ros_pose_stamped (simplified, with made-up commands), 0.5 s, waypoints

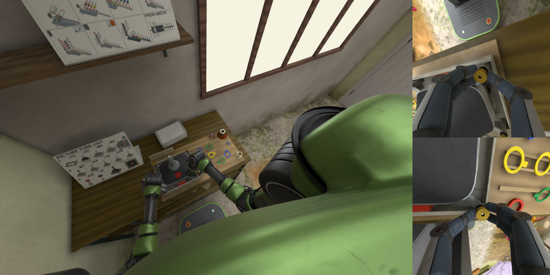R 379 -99 881, 4 -23 -97, 20 -95 23, 16, tips 0 -17 145, 12 16 146, -12 16 147. L 377 150 881, -10 -21 -97, 38 90 -24, 15, tips 0 18 146, 12 -15 146, -12 -14 146. Base. Camera 95 -28 1820, 47 -23 -85, -43 -90 0
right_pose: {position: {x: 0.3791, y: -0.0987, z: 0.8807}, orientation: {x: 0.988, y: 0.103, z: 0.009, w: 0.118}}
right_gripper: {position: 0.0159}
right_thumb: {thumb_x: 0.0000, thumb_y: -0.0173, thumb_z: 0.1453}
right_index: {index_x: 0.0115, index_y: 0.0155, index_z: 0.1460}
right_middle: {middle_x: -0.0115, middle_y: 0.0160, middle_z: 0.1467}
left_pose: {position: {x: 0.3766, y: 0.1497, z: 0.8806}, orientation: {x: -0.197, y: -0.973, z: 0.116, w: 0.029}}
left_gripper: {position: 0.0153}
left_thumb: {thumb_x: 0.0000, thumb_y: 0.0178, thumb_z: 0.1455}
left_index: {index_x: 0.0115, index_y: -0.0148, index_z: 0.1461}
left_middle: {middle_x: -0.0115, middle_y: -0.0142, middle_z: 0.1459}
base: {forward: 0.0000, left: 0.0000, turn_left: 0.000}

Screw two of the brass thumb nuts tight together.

right_pose: {position: {x: 0.3813, y: -0.0993, z: 0.8811}, orientation: {x: 0.906, y: -0.407, z: -0.045, w: 0.106}}
right_gripper: {position: 0.0010}
right_thumb: {thumb_x: 0.0000, thumb_y: -0.0089, thumb_z: 0.1424}
right_index: {index_x: 0.0115, index_y: 0.0115, index_z: 0.1449}
right_middle: {middle_x: -0.0115, middle_y: 0.0081, middle_z: 0.1438}
left_pose: {position: {x: 0.3780, y: 0.1465, z: 0.8810}, orientation: {x: -0.661, y: -0.742, z: 0.085, w: 0.073}}
left_gripper: {position: 0.0005}
left_thumb: {thumb_x: 0.0000, thumb_y: 0.0080, thumb_z: 0.1423}
left_index: {index_x: 0.0115, index_y: -0.0102, index_z: 0.1446}
left_middle: {middle_x: -0.0115, middle_y: -0.0098, middle_z: 0.1443}
base: {forward: -0.0001, left: 0.0001, turn_left: 0.000}
